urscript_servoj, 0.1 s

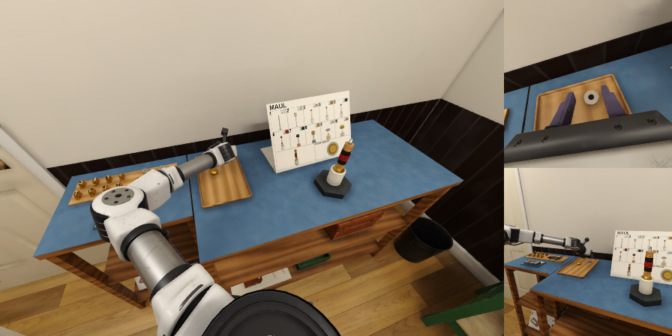R joints -69 88 106 88 144 46 -75, 899 313 58, 71 35 -61, 44 -90 0, 48. Torso joints 685. Base. Head 13 44. Camera 250 19 631, 70 16 -69, 23 -97 0
servoj([-1.1975, 1.5351, 1.8442, 1.5420, 2.5130, 0.8046, -1.3033])
rq_move(144)
set_torso([0.685])
set_base([0.000, 0.000, 0.0000])
set_head([0.2303, 0.7675])

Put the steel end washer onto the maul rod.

servoj([-1.1906, 1.5276, 1.8465, 1.5270, 2.5170, 0.7979, -1.3011])
set_base([0.000, 0.000, 0.0002])
set_head([0.2285, 0.7674])
